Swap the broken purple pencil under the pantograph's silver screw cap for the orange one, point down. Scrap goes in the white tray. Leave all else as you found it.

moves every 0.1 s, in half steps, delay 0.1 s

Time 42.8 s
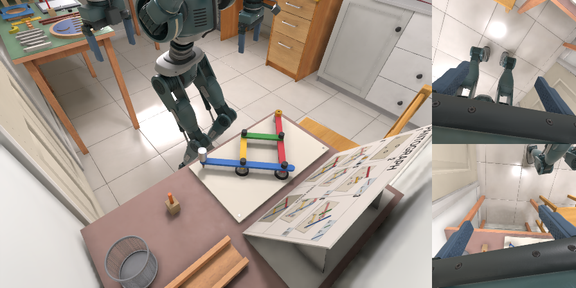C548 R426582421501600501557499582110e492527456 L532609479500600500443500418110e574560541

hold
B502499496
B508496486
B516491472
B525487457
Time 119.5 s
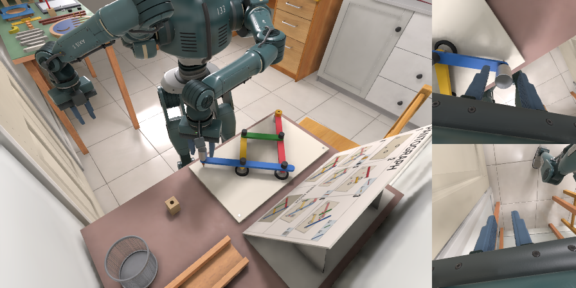C548 R395628398500600500571500570026e463542397 L487638368500600500402500521047e539580422

L498462502
L494444506
L488436514
L480438528
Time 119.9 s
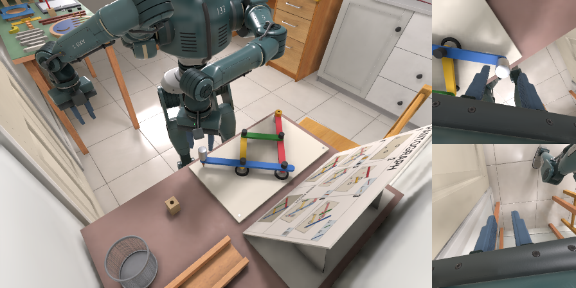C548 R395628398500600500571500570026e463542397 L486628369500600500402500520047e539575422

L474446536
L478460532
L484474522
L492488510
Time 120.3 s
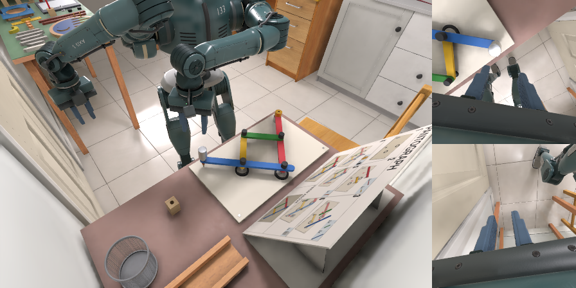C548 R395628398500600500571500570026e463542397 L482619375500600500402500520047e540570423

L496496504
hold
hold
hold
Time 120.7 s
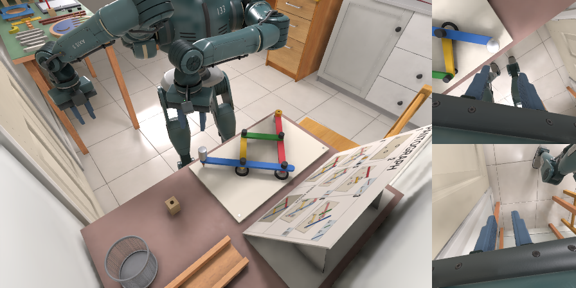C548 R395628398500600500571500570026e463542397 L481619376500600500402500521047e540569423

hold
hold
hold
hold
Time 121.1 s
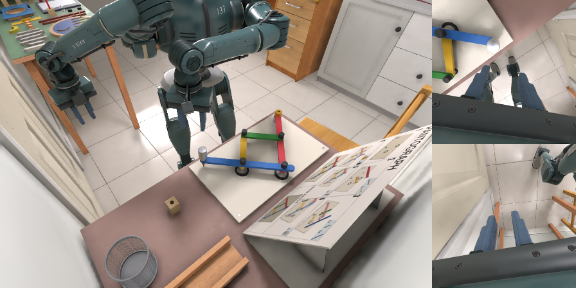C548 R395628398500600500571500570026e463542397 L481619376500600500402500520047e540569423

hold
hold
hold
hold
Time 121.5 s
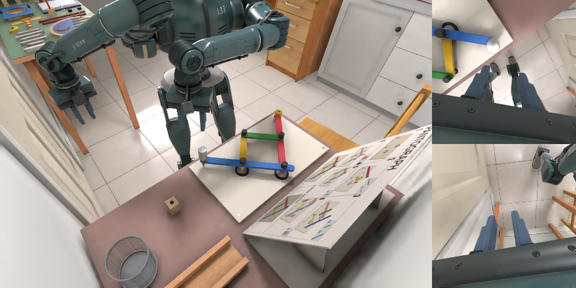C548 R395628398500600500571500570026e463542397 L481619376500600500402500520047e540569423

done
